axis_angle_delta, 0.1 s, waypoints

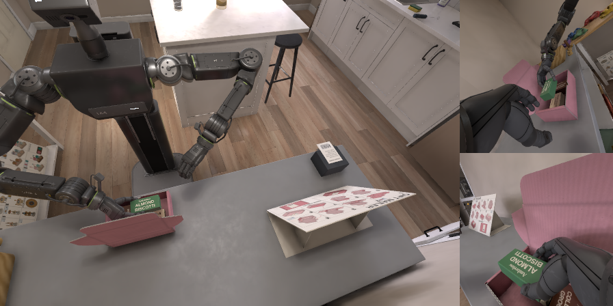R 459 8 939, -21 70 -68, 96 28 0, 46, tips 13 10 104, 19 70 105, 3 67 105, -11 65 102, -23 65 92. L 379 206 991, 21 -27 -94, -53 77 -34, 47, tips 13 -10 105, 18 -69 105, 3 -69 105, -10 -70 102, -23 -71 92. Base. Camera 771 217 1689, -51 20 -84, 27 96 7

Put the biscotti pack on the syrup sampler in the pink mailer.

right position: 0.9 0.2 -1.7; gripper: 3.2; thumb: 0.2 2.7 -0.6; index: -0.1 -1.8 -0.3; middle: 0.1 -0.7 -0.1; ring: 0.1 -0.4 -0.1; little: 0.0 0.0 0.0
left position: 0.0 0.0 0.0; rotation: 0.26 -0.91 -0.33 0.3; gripper: 4.7; thumb: 0.0 0.0 0.0; index: 0.0 0.0 0.0; middle: 0.0 -0.1 0.0; ring: 0.0 0.0 0.0; little: 0.0 0.0 0.0
base: 0.0 0.0 -0.1
